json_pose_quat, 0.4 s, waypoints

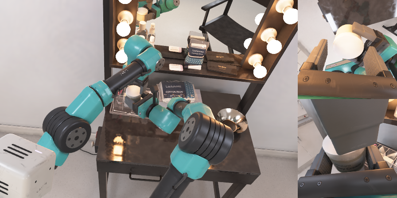R 585 -275 338, 77 63 -8, 63 -77 1, 65. L 596 -273 395, 0 0 -100, -59 -81 0, 74. Camera -173 -165 1173, 66 -15 -74, -11 -99 11
{"right": {"position": [0.585, -0.275, 0.338], "rotation": [0.226, -0.689, -0.250, -0.641], "gripper": 0.065}, "left": {"position": [0.596, -0.273, 0.395], "rotation": [0.000, -0.950, 0.311, -0.002], "gripper": 0.074}}

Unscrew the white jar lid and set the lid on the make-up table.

{"right": {"position": [0.585, -0.276, 0.338], "rotation": [0.226, -0.689, -0.250, -0.642], "gripper": 0.050}, "left": {"position": [0.589, -0.271, 0.383]}}
